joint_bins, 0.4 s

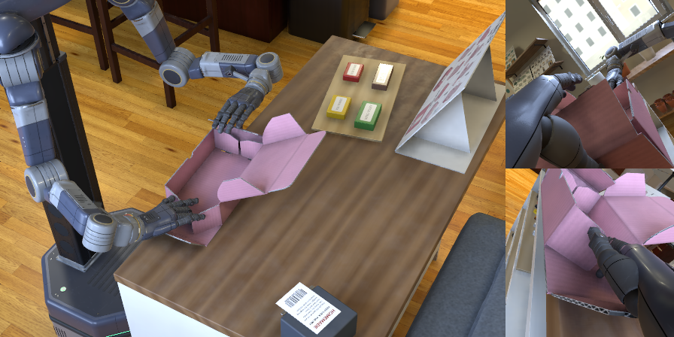R joints 43 24 -19 74 69 -96 -83, 480 -228 -3, 14 37 -92, 36 84 39, 0, tips 57 103 74, 21 140 101, 4 94 125, -30 128 112, -41 123 84. L joints 24 27 -18 74 90 -95 -82, 474 66 87, 4 -70 -71, -3 71 -70, 96, tips 9 13 122, 24 -129 112, 4 -131 119, -14 -126 114, -33 -115 94. Torso joints 605. Base. Camera 1286 -1171 1320, -38 63 -68, 87 48 -4

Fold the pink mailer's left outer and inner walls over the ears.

128 128 128 128 128 128 128 0 128 128 128 132 125 131 129 125 128 128 128 128 128 128 128 122 129 129 134 133 134 135 247 131 127 129 127 137 132 128 136 130 128 133 130 130 132 131 128 128 128 128
